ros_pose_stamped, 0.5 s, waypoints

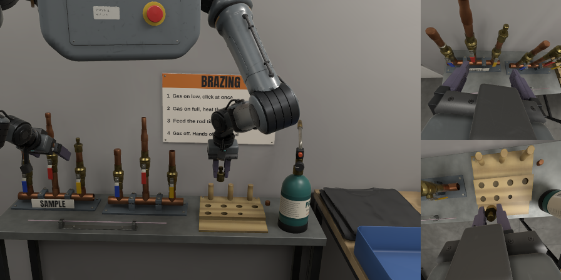R 209 -349 939, 25 -7 -97, -27 -96 0, 26. L 375 172 1006, 67 -42 -62, -53 -85 0, 94. Base. Camera -934 153 1472, 88 -36 -32, -37 -93 3
right_pose: {position: {x: 0.2091, y: -0.3490, z: 0.9392}, orientation: {x: 0.982, y: -0.137, z: 0.127, w: 0.017}}
right_gripper: {position: 0.0260}
left_pose: {position: {x: 0.3747, y: 0.1715, z: 1.0061}, orientation: {x: 0.865, y: -0.248, z: 0.420, w: 0.120}}
left_gripper: {position: 0.0940}
base: {forward: 0.0000, left: 0.0000, turn_left: 0.000}

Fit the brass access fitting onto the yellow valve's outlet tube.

right_pose: {position: {x: 0.2892, y: -0.2600, z: 1.0120}, orientation: {x: 0.978, y: -0.166, z: 0.127, w: 0.022}}
right_gripper: {position: 0.0002}
left_pose: {position: {x: 0.3750, y: 0.1715, z: 1.0062}, orientation: {x: 0.865, y: -0.248, z: 0.420, w: 0.120}}
